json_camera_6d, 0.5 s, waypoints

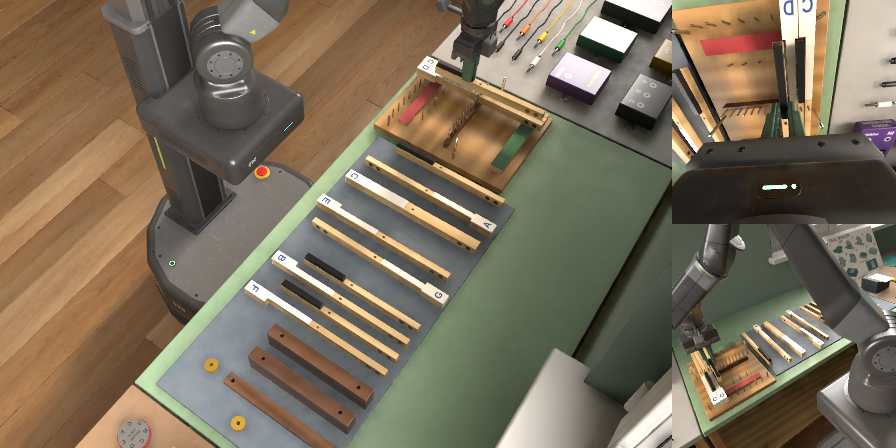R 295 -333 1595, 3 57 82, 58 -68 45, 10. Base. Camera 1258, -1 -56 -83
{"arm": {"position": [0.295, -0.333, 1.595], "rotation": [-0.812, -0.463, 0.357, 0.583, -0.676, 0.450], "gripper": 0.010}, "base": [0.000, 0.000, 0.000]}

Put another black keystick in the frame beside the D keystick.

{"arm": {"position": [0.297, -0.330, 1.603], "rotation": [-0.813, -0.455, 0.364, 0.581, -0.676, 0.453], "gripper": 0.000}, "base": [0.000, 0.000, 0.000]}
